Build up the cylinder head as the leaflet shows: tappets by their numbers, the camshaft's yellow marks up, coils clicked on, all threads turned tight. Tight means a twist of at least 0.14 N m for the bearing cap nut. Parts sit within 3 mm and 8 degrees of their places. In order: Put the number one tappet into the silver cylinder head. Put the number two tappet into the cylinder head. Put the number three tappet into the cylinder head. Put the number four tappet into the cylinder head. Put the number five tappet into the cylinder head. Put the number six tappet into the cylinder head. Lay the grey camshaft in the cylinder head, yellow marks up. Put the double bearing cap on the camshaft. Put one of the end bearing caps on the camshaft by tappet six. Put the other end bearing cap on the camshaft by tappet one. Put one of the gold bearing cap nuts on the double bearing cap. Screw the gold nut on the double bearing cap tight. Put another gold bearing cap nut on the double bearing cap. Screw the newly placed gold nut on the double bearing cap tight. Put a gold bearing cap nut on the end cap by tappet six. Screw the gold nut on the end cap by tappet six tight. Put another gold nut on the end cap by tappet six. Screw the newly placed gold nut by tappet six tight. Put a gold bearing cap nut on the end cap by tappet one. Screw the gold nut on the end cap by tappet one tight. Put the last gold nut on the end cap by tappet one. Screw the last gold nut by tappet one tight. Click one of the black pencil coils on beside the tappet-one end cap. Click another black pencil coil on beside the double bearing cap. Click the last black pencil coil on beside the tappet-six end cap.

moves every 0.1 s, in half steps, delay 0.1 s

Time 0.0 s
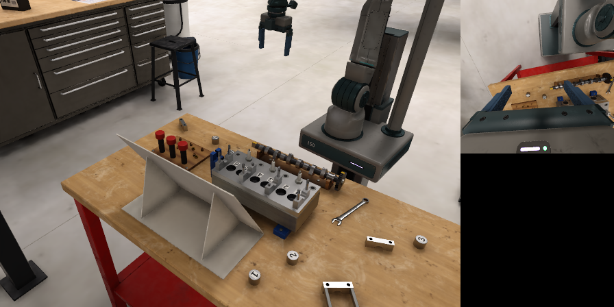C536 R540610567499600500572500430110e628552569

hold
B505500504
B518500512
B533501522
B542501528
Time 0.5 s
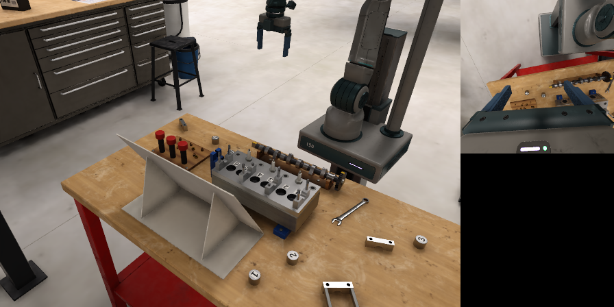C536 R537609562499600500573500432110e626552567

B539501526
B527501518
hold
hold
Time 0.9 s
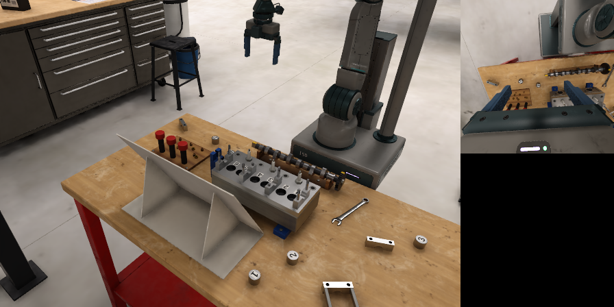C536 R526610544500600500578500437110e614552555

hold
hold
hold
hold
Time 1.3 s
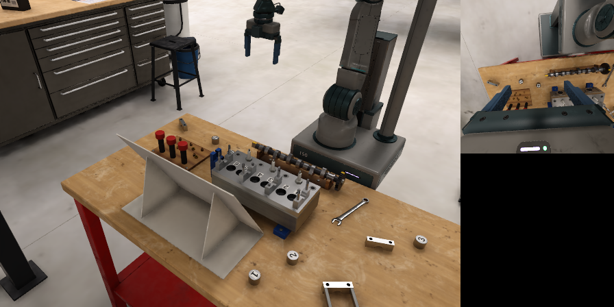C536 R527610545499600500577500437110e614552555

R499502474500500500460
R495506446498500501460
R493510419498500501460
R492512403498500501480
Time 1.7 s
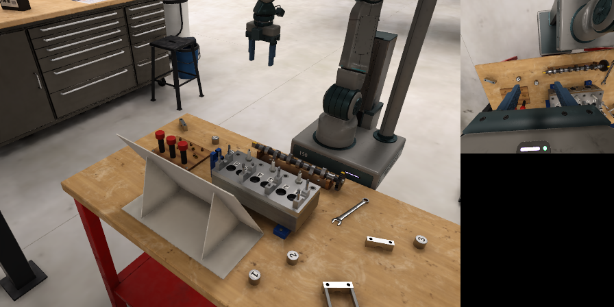C536 R526610540499600499577500437071e613552554

R493512392498500501500
R493512389497500503500
R493512389
R490512389496500501500
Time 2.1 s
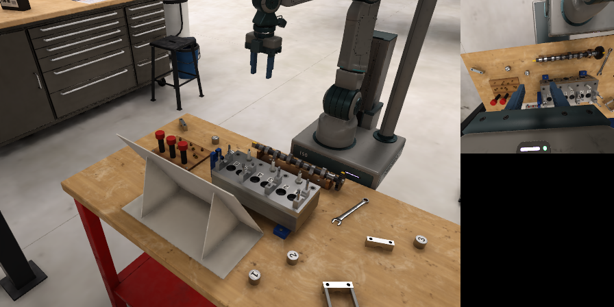C536 R525613514498600498577501437051e608550548

R490514389497500503500
R490514389497500503500
R493512389497500503500
R492512387497500503500
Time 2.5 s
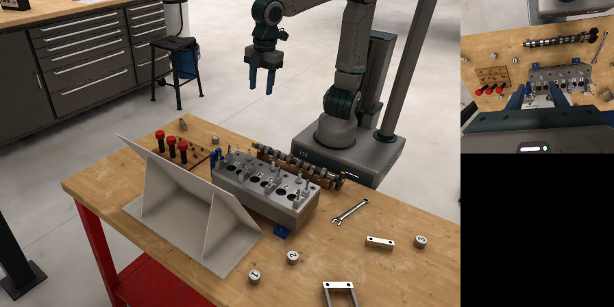C536 R523616490497600497577501437051e601548537

R490512389497500503500
R492512390496500501500
R492512390496500501500
R492512390497500503500
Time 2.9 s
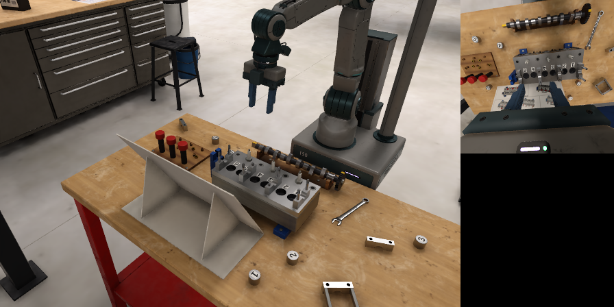C536 R521619465496600495577500437051e593549523

R492514387497500503500
R492514387497500503500
R492512390497500503500
R492512390497500503500
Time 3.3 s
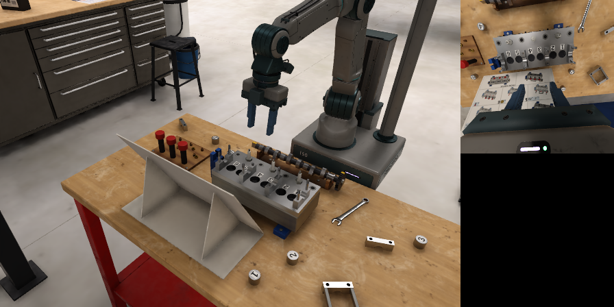C536 R519622441494600493577500436051e586552507

R492514390495500504500
R492514387
R492512387497500503500
R492514387497500503500
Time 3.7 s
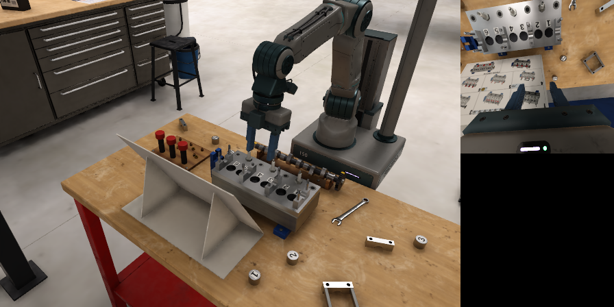C536 R518624417492599492577500436051e580559490

R492518390e477562416
R493526395496500501500
R494544399497500503500
R492562412497500503500
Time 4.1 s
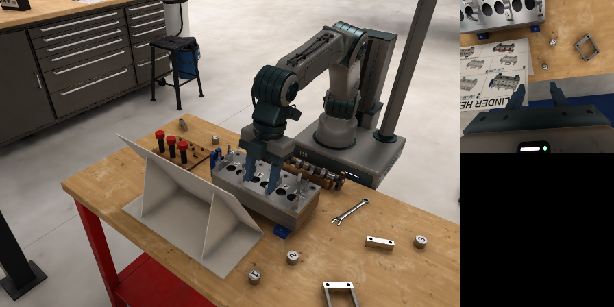C536 R516629393492599490577500436051e574573472

R495582433
R495596454
R496604474497500503500
R498608489
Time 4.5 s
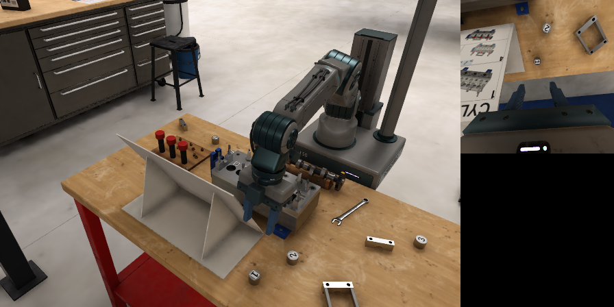C536 R515648380491599489577500436051e569587459

R500608500
R500604503
R501590502
R500572500
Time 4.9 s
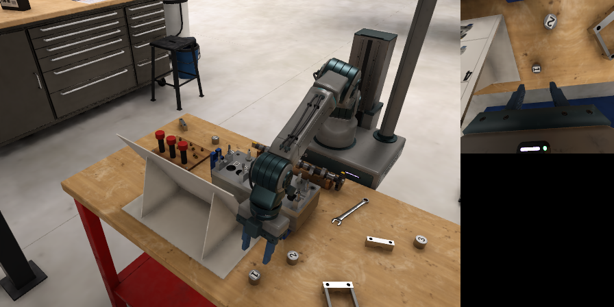C536 R515671379490599489577500436051e569592456

R500550500
R498532501
R501514502
hold
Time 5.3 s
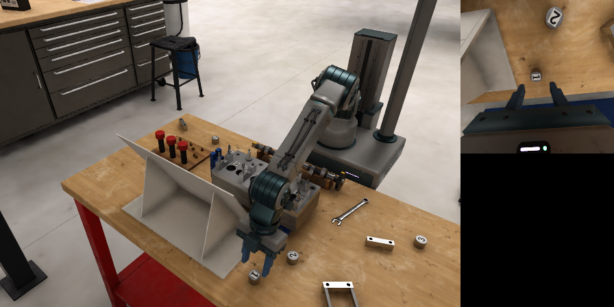C536 R515681379490599488577500436051e568595454

R500500500
hold
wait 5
R498514501500502500500
R497530503
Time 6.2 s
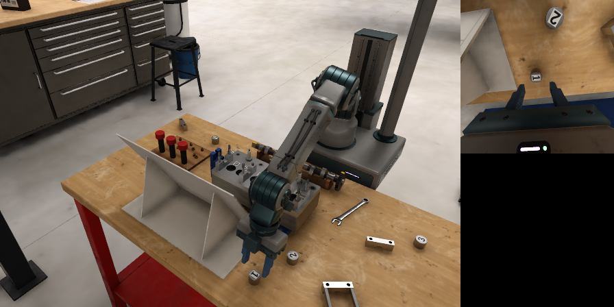C536 R515681379490599488577500436051e568595454

R497538503
R498534501
R500526500
R500520500
